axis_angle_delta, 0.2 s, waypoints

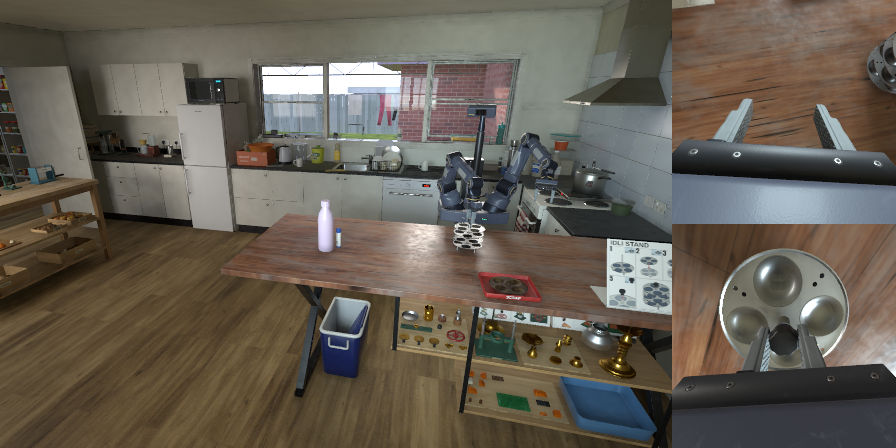R 602 -110 177, -1 0 -100, 89 46 -1, 30. L 511 291 295, 57 -19 -80, -31 -95 0, 70. Base. Camera 2734 -516 894, -92 -17 -34, -18 98 0

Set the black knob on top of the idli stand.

right position: 0.0 0.0 -0.3; rotation: -0.02 -0.01 -1.00 28.5; gripper: 0.0
left position: 0.0 0.0 0.0
base: 0.0 0.0 0.0
